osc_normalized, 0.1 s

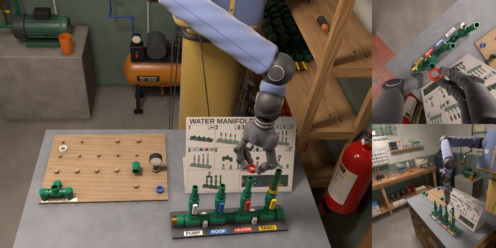R 853 147 1115, 2 -1 -100, -56 -83 0, 21, tips 0 -23 176, 15 21 177, -15 20 178. Base. Camera 1747 -44 2092, -73 -3 -68, -8 100 5

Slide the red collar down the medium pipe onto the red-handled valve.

[0.001, 0.006, -0.001, 0.000, 0.000, 0.000, 0.93, 0.000, 0.000, 0.000, 0.000, 0.006, 0.006, 0.000, 0.000, 0.000, 0.000, 0.000, 0.000]
